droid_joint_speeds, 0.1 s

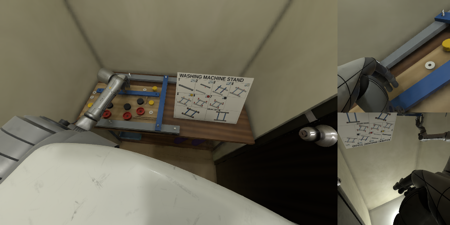R joints -59 13 -19 94 -10 101 -120, 80 -290 192, 44 -35 82, 52 85 9, 104, tips 9 -10 133, 25 112 135, 7 113 135, -11 113 131. L joints 3 37 2 99 24 -67 23, 560 541 70, 0 0 -100, -96 -29 0, 39, tips 14 -24 134, 25 -79 135, 6 -78 135, -12 -80 131. Torso joints 854. Base. Camera 114 27 718, 49 20 -85, 38 -93 0

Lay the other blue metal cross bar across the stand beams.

[0.00, 0.00, 0.00, 0.00, 0.00, 0.00, 0.00, 0.00, 0.000, 0.000, 0.000, 0.000, 0.000, 0.000, 0.000, 0.000, 0.000, 0.000, 0.000, 0.000, -0.02, -0.09, -0.06, -0.19, -0.08, 0.22, -0.04, 0.59, 0.000, 0.000, 0.000, 0.000, 0.000, 0.000, 0.000, 0.000, 0.000, 0.000, 0.000, 0.000, 0.000, 0.000, 0.000, 0.00]
